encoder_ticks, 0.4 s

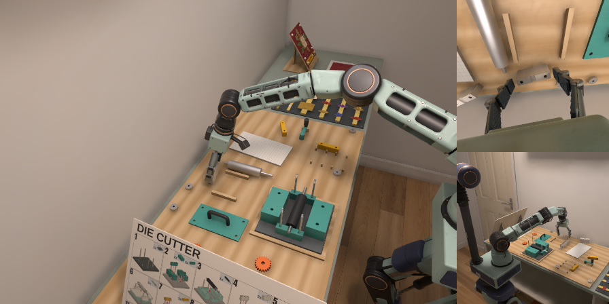R joints 22 72 48 52 -50 57 6, 768 -22 878, 25 5 -97, -20 98 0, 98. Torso joints 376. Base. Camera 338 681 1657, 35 -67 -65, -90 -43 -4
2296,2871,2593,2642,1480,2691,2115,98,376,0,0,2048

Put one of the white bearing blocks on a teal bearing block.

2296,2870,2592,2644,1480,2690,2116,55,376,0,0,2048
